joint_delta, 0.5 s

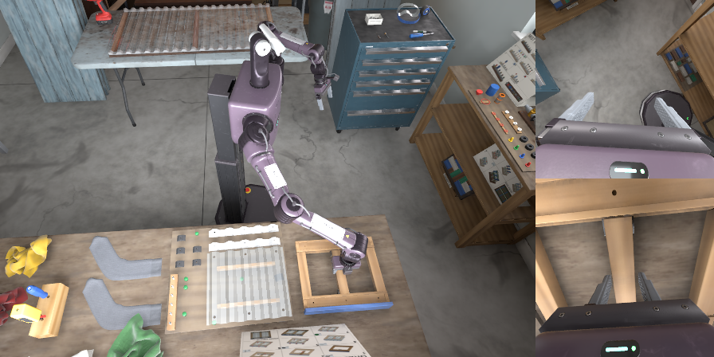R joints 64 54 -80 48 -72 -4 -23, 511 -508 35, -1 0 -100, 97 25 -1, 48. L joints 89 110 -96 132 -63 -4 90, 358 384 198, 35 -13 -93, -34 -94 0, 110. Torso joints 789. Base. Camera 256 -1034 1404, -9 57 -82, 98 17 2

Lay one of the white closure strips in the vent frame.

R515616541673434481586496 L500502500502500500500500 B500500500
